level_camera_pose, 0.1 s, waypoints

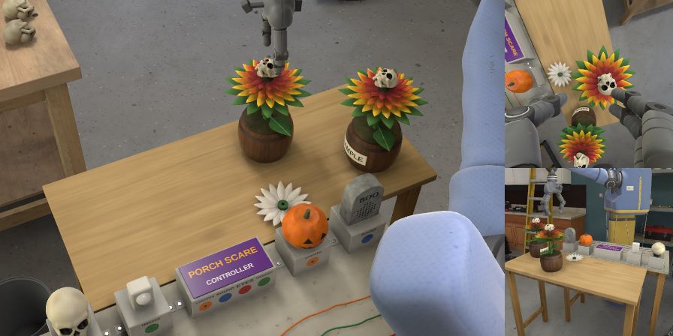R 80 1115 1323, -1 100 1, -10 -1 99, 74, tips 0 -49 176, 15 48 178, -15 48 178. Base. Camera 1499, 2 76 65, 100 -2 0
R520779581499600501490499599074t500500500i500500500m500500500 B500500500

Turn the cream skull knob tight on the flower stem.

R521777576500600500489500599075t500499500
